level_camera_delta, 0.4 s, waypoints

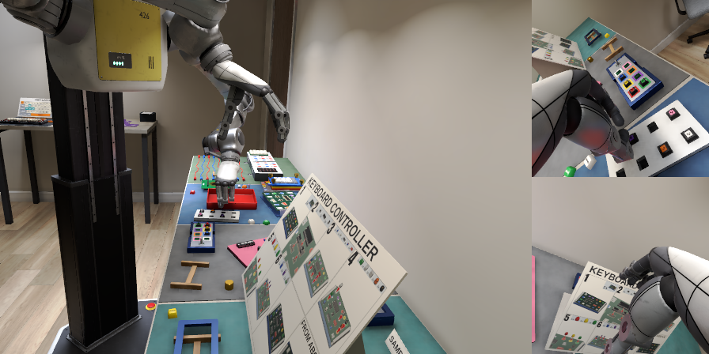R -21 124 729, 6 100 -1, 99 -6 -16, 104, tips 9 -10 133, 25 112 135, 7 113 135, -11 113 131. L -120 430 1097, -1 100 -5, -1 5 100, 0, tips 18 -40 122, 19 -62 124, 7 -47 80, -11 -43 71. Base. Camera 480, 2 28 96, 100 -6 0

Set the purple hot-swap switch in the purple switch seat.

R500500500 L501510501500499499500t501500499i500500500m500500500r500500500 B500500501
